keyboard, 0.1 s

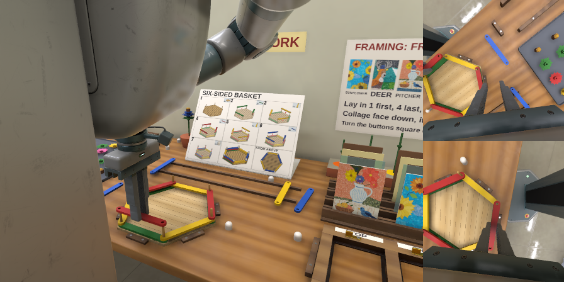R -175 375 576, 0 100 0, -46 0 -89, 17. L -233 318 812, 0 100 0, -54 0 84, 36. Base. Camera 440, 0 32 95, 100 1 0

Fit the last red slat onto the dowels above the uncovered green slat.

R> f2 x17
